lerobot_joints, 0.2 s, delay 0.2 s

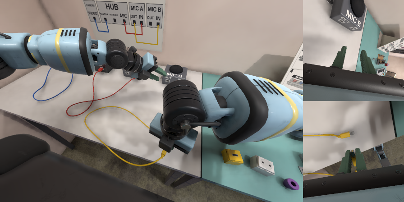R joints 120 12 -87 118 -90 92 -61, 352 15 69, -1 2 -100, -22 -97 -2, 12. L joints 135 47 -108 105 87 -28 75, 618 114 137, 50 -60 -62, 0 -71 70, 36. Torso joints 337. Base. Camera 211 24 435, 63 20 -75, 31 -95 0
{"right_j1.pos": 120.0, "right_j2.pos": 12.1, "right_j3.pos": -87.0, "right_j4.pos": 118.0, "right_j5.pos": -90.3, "right_j6.pos": 92.0, "right_j7.pos": -61.3, "right_grip.pos": 11, "left_j1.pos": 135.3, "left_j2.pos": 46.6, "left_j3.pos": -108.3, "left_j4.pos": 104.9, "left_j5.pos": 86.9, "left_j6.pos": -28.2, "left_j7.pos": 75.3, "left_grip.pos": 33, "t1.pos": 337.2, "forward.pos": 0.0, "left.pos": 0.0, "turn_left.pos": 0.0}

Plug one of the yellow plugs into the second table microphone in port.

{"right_j1.pos": 117.0, "right_j2.pos": 21.7, "right_j3.pos": -83.6, "right_j4.pos": 113.1, "right_j5.pos": -94.0, "right_j6.pos": 82.0, "right_j7.pos": -81.2, "right_grip.pos": 0, "left_j1.pos": 135.5, "left_j2.pos": 46.4, "left_j3.pos": -108.4, "left_j4.pos": 105.7, "left_j5.pos": 85.3, "left_j6.pos": -28.3, "left_j7.pos": 77.2, "left_grip.pos": 33, "t1.pos": 335.9, "forward.pos": 0.0, "left.pos": 0.2, "turn_left.pos": 0.0}
